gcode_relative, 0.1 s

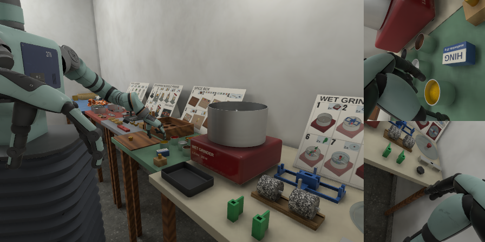R 310 -429 261, 0 0 -100, 100 0 0, 81, tips 13 -10 103, 18 89 104, 3 90 105. L 415 214 68, 11 27 -96, -93 36 0, 40, tips 13 -4 104, 13 -75 105, 5 -37 62. Base. Camera 445 -671 364, 10 97 -24, 99 -10 -2

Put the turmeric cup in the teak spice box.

T2 G91 G1 X3.3 Y1.3 Z-0.2 A0.6 B-0.1 C2.4 S39.3
